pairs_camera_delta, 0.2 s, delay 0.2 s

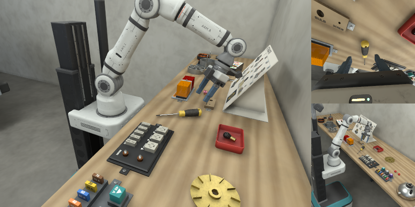R 203 -37 788, -47 81 36, 17 48 -86, 69. Base. Camera 423, 3 -89 -46

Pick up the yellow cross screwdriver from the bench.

position x=-2 y=+10 z=+0 rotation rx=-1.9 ry=+1.4 rz=+2.1 grip=-6 | base forward=+0 left=+0 turn_left=+0.0
